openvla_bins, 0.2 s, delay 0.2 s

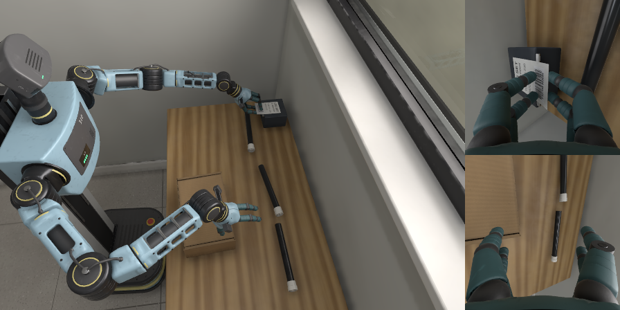R 19 213 999, 41 36 84, 88 -40 -25, 112, tips 18 -67 131, 19 66 131, -19 65 131, -19 -67 131. L 118 -225 1466, 72 43 55, -70 50 52, 14, tips 19 13 131, 19 -17 131, -19 -15 131, -19 14 131. Base. Camera 1879, 0 -60 -80

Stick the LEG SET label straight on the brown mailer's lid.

128 128 128 128 128 128 255 128 128 128 128 128 128 128 128 128 128 128 128 130 126 125 128 128 128 1 128 126 128 128 130 128 128 131 128 128 125 128 128 128 128
